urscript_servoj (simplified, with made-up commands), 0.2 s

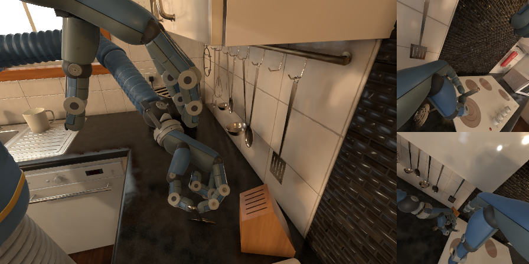R joints 152 40 45 113 -83 -57 63, 650 -239 480, 0 0 -100, 100 0 0, 154, tips 26 -17 196, 37 167 199, 7 168 200, -22 168 194. L joints 98 7 56 75 34 -4 -35, 749 -260 226, -26 -80 -54, -96 26 8, 0, tips 29 -55 176, 33 -89 179, 11 -71 102, -18 -68 90. Torso joints 429. Camera 694 -569 611, 18 86 -48, 97 -22 -2
right: servoj([2.6481, 0.6989, 0.7818, 1.9748, -1.4414, -0.9914, 1.1080])
right: rq_move(0)
right: set_thumb([0.026, -0.017, 0.196])
right: set_index([0.037, 0.167, 0.199])
right: set_middle([0.007, 0.168, 0.200])
right: set_ring([-0.022, 0.168, 0.194])
left: servoj([1.7078, 0.1256, 0.9697, 1.3039, 0.5852, -0.0707, -0.6075])
left: rq_move(255)
left: set_thumb([0.029, -0.055, 0.176])
left: set_index([0.033, -0.089, 0.179])
left: set_middle([0.011, -0.071, 0.102])
left: set_ring([-0.018, -0.068, 0.090])
set_torso([0.429])

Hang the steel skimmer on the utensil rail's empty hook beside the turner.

right: servoj([2.6482, 0.6984, 0.7814, 1.9746, -1.4409, -0.9926, 1.1072])
left: servoj([1.4935, 0.2707, 1.2923, 1.4035, 0.4810, 0.2069, -0.6529])
left: set_thumb([0.030, -0.061, 0.173])
left: set_index([0.034, -0.084, 0.176])
left: set_middle([0.011, -0.071, 0.101])
